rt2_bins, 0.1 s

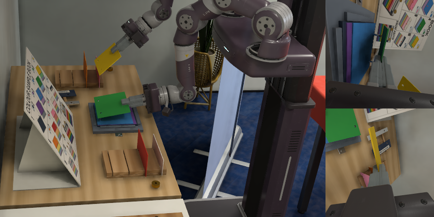R 497 -147 198, 73 7 -68, 68 -3 73, 1. L 476 12 66, 98 1 -19, 19 0 98, 1. Base. Camera 758 1671 996, -21 -85 -49, -98 20 9

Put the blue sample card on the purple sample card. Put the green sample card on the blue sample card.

0 128 128 128 128 128 128 255 129 128 125 128 128 128 254 128 128 128
